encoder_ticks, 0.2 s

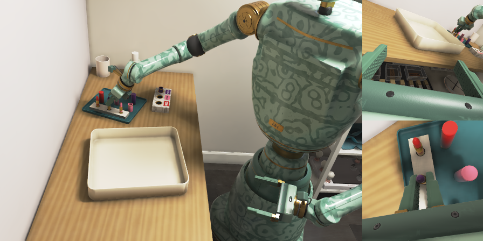R joints 7 52 -4 78 42 -68 -100, 433 -639 59, 30 -46 -84, -84 -54 0, 13. L joints -13 26 -18 100 136 -46 88, 350 104 100, 51 -86 -7, -84 -51 19, 110. Torso joints 296. Camera 1052 468 904, -56 -58 -59, -76 64 9
2127,2636,2004,2936,2530,1269,911,13,1902,2349,1844,3187,3601,1522,3048,110,296

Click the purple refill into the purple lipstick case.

2019,2675,2092,3057,2579,1192,975,9,1901,2349,1844,3187,3601,1522,3047,110,296
